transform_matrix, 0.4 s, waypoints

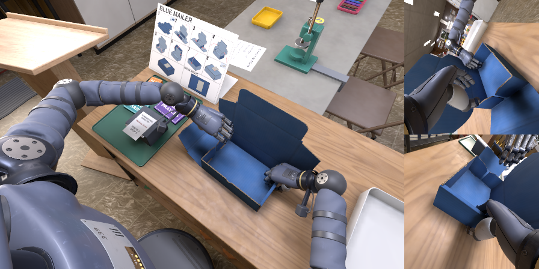R 553 -100 17, 0 1 -100, -10 99 1, 12, tips 15 38 124, 21 65 124, 4 65 125, -13 61 122, -27 63 109. L 514 137 130, 39 -17 -90, -5 98 -21, 36, tips 15 -22 124, 21 -72 125, 4 -72 125, -12 -74 122, -28 -75 109. Base. Camera 213 -135 794, 34 41 -85, 73 -68 -4
right matrix: -0.995 -0.101 -0.003 0.553 -0.101 0.995 0.005 -0.100 0.002 0.006 -1.000 0.017; gripper: 0.012; thumb: 0.015 0.038 0.124; index: 0.021 0.065 0.124; middle: 0.004 0.065 0.125; ring: -0.013 0.061 0.122; little: -0.027 0.063 0.109
left matrix: -0.918 -0.052 0.393 0.514 -0.128 0.977 -0.172 0.137 -0.375 -0.208 -0.903 0.130; gripper: 0.036; thumb: 0.015 -0.022 0.124; index: 0.021 -0.072 0.125; middle: 0.004 -0.072 0.125; ring: -0.012 -0.074 0.122; little: -0.028 -0.075 0.109
base: 0.000 0.000 0.000

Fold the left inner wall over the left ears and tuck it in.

right matrix: -0.995 -0.100 -0.001 0.553 -0.100 0.995 0.003 -0.100 0.001 0.004 -1.000 0.014; thumb: 0.015 0.038 0.123; index: 0.021 0.066 0.125; little: -0.028 0.063 0.109
left matrix: -0.918 -0.052 0.393 0.513 -0.128 0.977 -0.170 0.137 -0.375 -0.207 -0.904 0.130; middle: 0.004 -0.073 0.125; little: -0.027 -0.076 0.109
